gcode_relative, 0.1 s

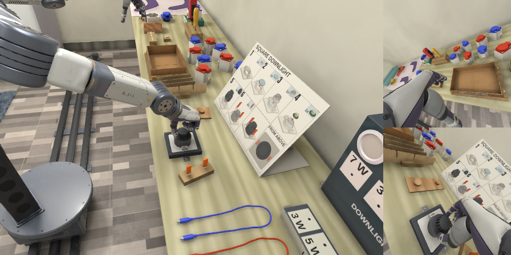R 389 -613 868, 0 -1 -100, 100 -8 0, 29, tips 15 16 125, 15 77 126, 7 44 74, -9 40 66, -21 39 60. L 622 -67 1056, 0 0 -100, -100 0 0, 96, tips 15 12 123, 21 -106 124, 4 -106 125, -13 -107 122, -28 -104 102. Base. Camera -83 -1058 1468, 56 49 -67, 68 -73 4

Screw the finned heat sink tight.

T1 G91 G1 X0.4 Y0.3 Z-0.4 A0.0 B-0.1 C3.8 S28.8
